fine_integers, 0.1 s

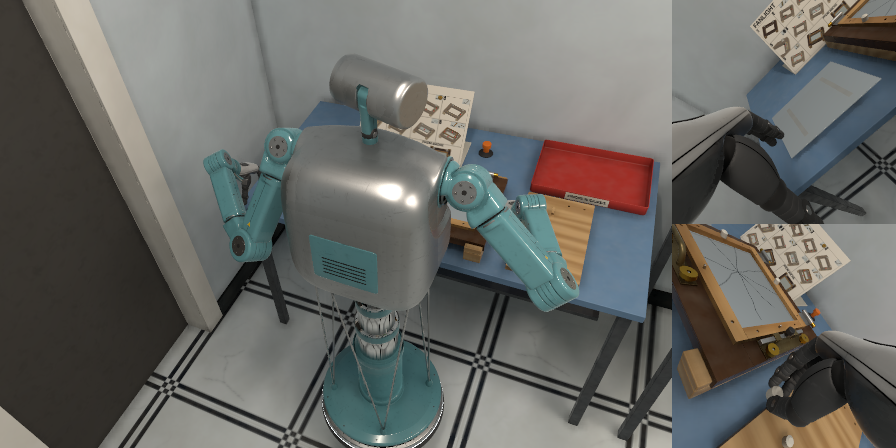R 321 -309 130, 0 0 -100, 90 44 0, 7, tips 15 33 124, 24 56 126, 6 55 124. L 151 490 196, 0 0 -100, -100 0 0, 96, tips 15 12 123, 21 -106 124, 4 -106 125. Base. Camera -904 -436 1401, 60 36 -72, 42 -90 -9
32148,-30876,13039,-16588,-26610,-27,744,1465,3339,12354,2418,5631,12594,555,5534,12436,15079,49004,19563,-22211,22214,-13,9600,1517,1197,12310,2120,-10566,12424,411,-10619,12530,0,0,0

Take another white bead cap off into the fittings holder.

31744,-35007,11339,-18672,-25290,28,0,1756,5293,11674,2117,4317,12088,606,4740,12142,15080,49007,19551,-22215,22215,-1,9600,1516,1197,12310,2121,-10565,12424,411,-10619,12530,-2,-2,0
